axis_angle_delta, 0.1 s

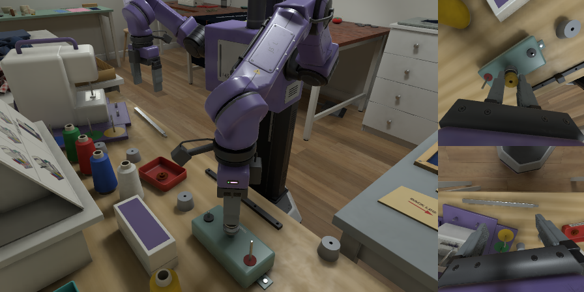R 379 -190 163, 0 0 -100, 0 100 0, 94. L 613 342 108, 0 0 -100, -81 -58 0, 27. Base. Camera 932 574 498, -65 -54 -53, -64 77 1

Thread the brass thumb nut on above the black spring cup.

right position: 0.0 0.0 0.0
left position: 0.0 0.0 -0.1; rotation: 0.00 0.00 -1.00 12.5; gripper: 1.5
base: 0.0 0.0 0.0
